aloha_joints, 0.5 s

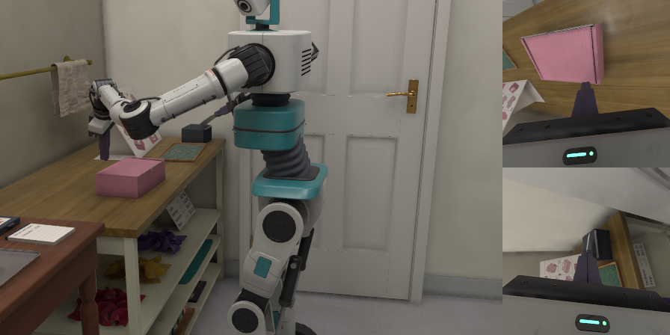R joints 75 97 -115 90 -28 -24 42, 453 -727 151, 77 -47 -43, -37 22 -91, 0. L joints 60 28 -61 84 65 -75 51, 582 73 136, 26 -36 -90, -2 93 -37, 0. Torso joints 389. Base. Camera -331 1634 577, 25 -93 -26, -97 -26 1
[1.056, 0.485, -1.060, 1.472, 1.142, -1.301, 0.890, 0.00, 1.316, 1.700, -2.006, 1.571, -0.485, -0.413, 0.737, 0.00, 0.389, 0.000, 0.000, 0.000]

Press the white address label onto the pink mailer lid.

[1.056, 0.486, -1.060, 1.473, 1.142, -1.301, 0.890, 0.00, 1.349, 1.631, -2.010, 1.572, -0.622, -0.432, 0.932, 0.00, 0.389, 0.000, 0.000, 0.000]
